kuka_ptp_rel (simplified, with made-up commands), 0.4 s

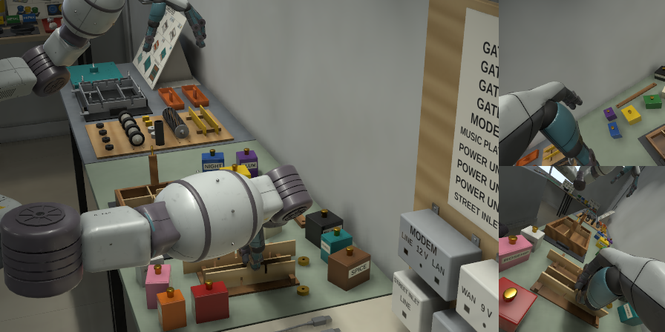R joints 118 57 -92 76 131 -72 -77, 784 -347 920, 1 10 -99, 5 99 10, 0, tips 21 48 153, 33 69 154, 9 68 155. L joints 109 41 -35 99 56 -110 34, 784 274 1232, 0 0 -100, -100 0 0, 119, tips 22 14 152, 34 -129 154, 9 -130 154. Torso joints 378. Base. Camera 363 -1605 1708, 29 87 -40, 95 -32 -2

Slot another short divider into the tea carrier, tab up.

R: PTP_REL {A1 3.58, A2 0.11, A3 -0.33, A4 0.82, A5 0.51, A6 -1.87, A7 2.61}
L: PTP_REL {A1 0.09, A2 -0.07, A3 -0.03, A4 -0.11, A5 -0.03, A6 -0.01, A7 -0.04}
